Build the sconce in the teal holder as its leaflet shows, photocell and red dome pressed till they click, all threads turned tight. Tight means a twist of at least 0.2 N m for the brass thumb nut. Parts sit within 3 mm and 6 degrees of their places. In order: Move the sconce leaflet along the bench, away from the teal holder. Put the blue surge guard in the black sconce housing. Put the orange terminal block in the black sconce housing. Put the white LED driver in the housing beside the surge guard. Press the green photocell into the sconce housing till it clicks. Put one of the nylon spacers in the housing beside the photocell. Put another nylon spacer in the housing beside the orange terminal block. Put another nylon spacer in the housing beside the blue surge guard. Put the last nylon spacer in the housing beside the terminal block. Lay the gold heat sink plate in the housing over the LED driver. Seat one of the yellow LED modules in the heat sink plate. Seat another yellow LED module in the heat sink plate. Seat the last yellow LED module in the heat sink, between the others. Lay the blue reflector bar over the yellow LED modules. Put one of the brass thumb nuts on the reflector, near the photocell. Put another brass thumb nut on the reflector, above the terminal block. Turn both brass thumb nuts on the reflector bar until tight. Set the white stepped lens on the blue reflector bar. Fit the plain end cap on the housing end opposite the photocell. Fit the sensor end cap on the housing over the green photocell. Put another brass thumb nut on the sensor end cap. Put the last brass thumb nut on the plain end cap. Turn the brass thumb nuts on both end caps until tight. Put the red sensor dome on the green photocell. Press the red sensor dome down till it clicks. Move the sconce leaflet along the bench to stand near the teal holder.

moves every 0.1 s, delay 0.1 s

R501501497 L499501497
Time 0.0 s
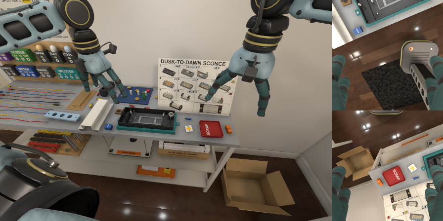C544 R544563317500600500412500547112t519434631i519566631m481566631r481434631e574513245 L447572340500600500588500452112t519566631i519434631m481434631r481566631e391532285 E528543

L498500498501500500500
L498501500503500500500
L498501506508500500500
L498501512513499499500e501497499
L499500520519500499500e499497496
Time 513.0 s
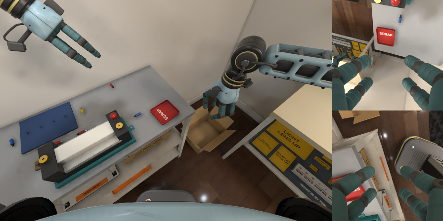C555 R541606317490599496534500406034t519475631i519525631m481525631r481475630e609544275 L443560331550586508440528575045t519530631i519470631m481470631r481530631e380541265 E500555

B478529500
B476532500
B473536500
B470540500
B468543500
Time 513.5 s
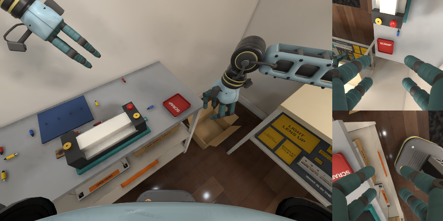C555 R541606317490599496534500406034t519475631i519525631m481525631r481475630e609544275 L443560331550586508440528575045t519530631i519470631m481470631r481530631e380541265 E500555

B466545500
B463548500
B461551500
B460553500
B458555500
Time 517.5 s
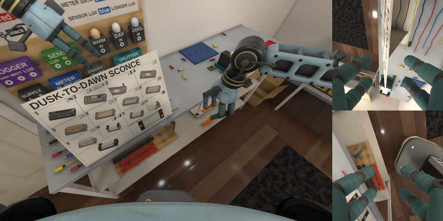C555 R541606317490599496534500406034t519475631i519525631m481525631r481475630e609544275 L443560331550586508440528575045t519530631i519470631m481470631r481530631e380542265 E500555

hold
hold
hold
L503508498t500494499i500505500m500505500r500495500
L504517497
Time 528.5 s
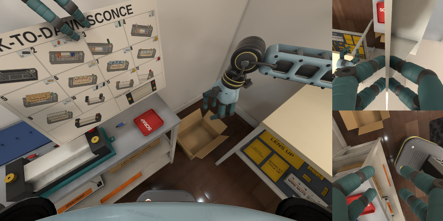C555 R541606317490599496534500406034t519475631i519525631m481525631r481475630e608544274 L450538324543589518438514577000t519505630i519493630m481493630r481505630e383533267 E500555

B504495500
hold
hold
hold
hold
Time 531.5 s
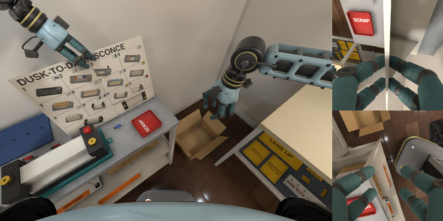C555 R541606317490599496534500406034t519475631i519525631m481525631r481475630e609544275 L431574346547587511442521579000t519505630i519493630m481493630r481505630e382547269 E500555

L489504514495498497500
L490505514495499497500
L490505514496499497500
L491504513497499498500
L494502508498499499500
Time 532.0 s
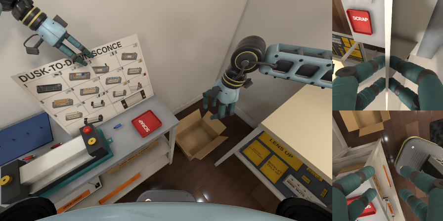C555 R541606317490599496534500406034t519475631i519525631m481525631r481475630e609544275 L427576353552585506442530576000t519505630i519493630m481493630r481505630e387546275 E500555

hold
hold
hold
hold
hold
L500500500
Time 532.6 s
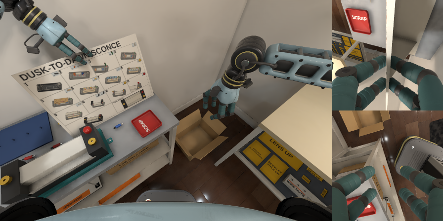C555 R541606317490599496534500406034t519475631i519525631m481525631r481475630e609544275 L425577355552585505442531575000t519505630i519493630m481493630r481505630e388546277 E500555

L499500501499500499500
L498500502498500499500t500480489m500536471r500466472
L498500503498500499500
L498500504498500499500
L497500504498500499500
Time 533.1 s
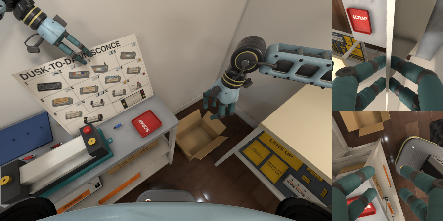C555 R541606317490599496534500406034t519475631i519525631m481525631r481475630e609544275 L425577356554584503443533575000t519506630i519493630m481493630r481505630e390546279 E500555

L497500503
hold
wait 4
L501499498t500490495i500519489m500521488r500480488
Lt500501500i500501500m500499500r500499500
Lt500502500i500498500m500498500r500502500
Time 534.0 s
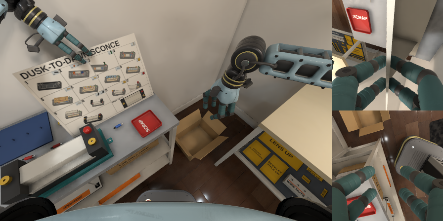C555 R541606317490599496534500406034t519475631i519525631m481525631r481475630e609544275 L424578357554584502443535574000t519506630i519493630m481493630r481506630e392546281 E500555

Lt500504500i500496500m500496500r500504500
Lt500510500i500490500m500490500r500511500
Lt500523500i500479500m500479500r500524500
Lt500518500i500482500m500482500r500525499
Lt500511500m500489500r500515499
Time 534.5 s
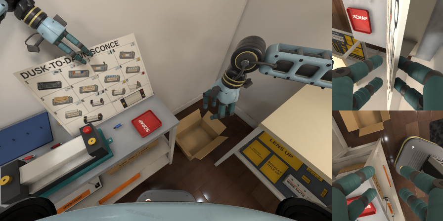C555 R541606317490599496534500406034t519475631i519525631m481525631r481475630e609544275 L424578357554584502443535574021t519519631i519482631m481482631r481518631e392546281 E500555

Lr500504500
Lr500498500
Lm500499500
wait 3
L500495500
L498488502501500501500
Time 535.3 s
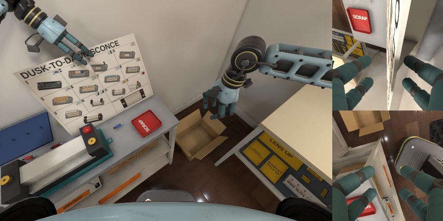C555 R541606317490599496534500406034t519475631i519525631m481525631r481475630e609544275 L424578357554584502443535574043t519530631i519470631m481471631r481530630e392546281 E500555

L496477504502500502500r500499500
L495467506504500503500
L495460507505500503500
L495456507505500504500
L497461497505500504500
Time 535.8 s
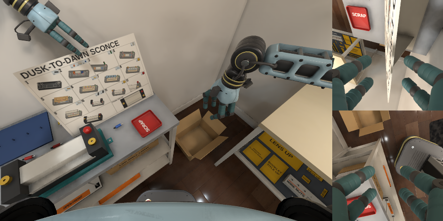C555 R541606317490599496534500406034t519475631i519525631m481525631r481475630e609544275 L422568360552585505442531576043t519530631i519470631m481471631r481530630e395542283 E500555

L503470482505500504500
L509482466504500503500
L512491457503500502500
L514497452503500501500
L515499452502500501500
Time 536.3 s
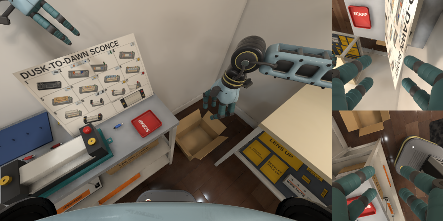C555 R541606317490599496534500406034t519475631i519525631m481525631r481475630e609544275 L423556352547587511441523577043t519530631i519470631m481471631r481530630e389538276 E500555

L515500453502500501500
L515500453501500501500
L515500453501501501500
L515500453501501501500e485503470
L514500456501501501500
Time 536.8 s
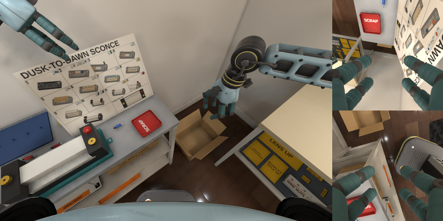C555 R541606317490599496534500406034t519475631i519525631m481525631r481475630e609544275 L429556333545588515439518577043t519530631i519470631m481471631r481529630e378542262 E500555

L513500460501501501500
L510500470
L506500482
hold
L501500497500500500500
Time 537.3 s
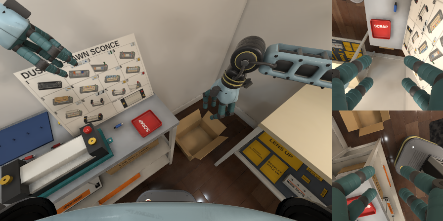C555 R541606317490599496534500406034t519475631i519525631m481525631r481475630e609544276 L434557319543589517439515578043t519530631i519470631m481471631r481529630e374544253 E500555

hold
L501499499
hold
hold
hold
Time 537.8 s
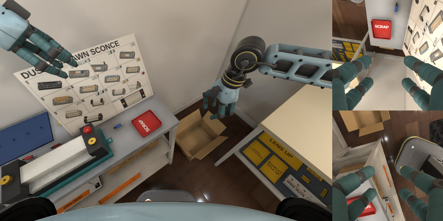C555 R541606317490599496534500406034t519475631i519525631m481525631r481475630e609544275 L434557318543589517439515578043t519530631i519470631m481471631r481529630e374544252 E500555

hold
hold
hold
hold
hold
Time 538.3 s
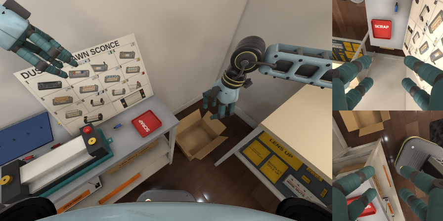C555 R541606317490599496534500406034t519475631i519525631m481525631r481475630e609544275 L434557319543589517440515578043t519530631i519470631m481471631r481529630e374544252 E500555

done
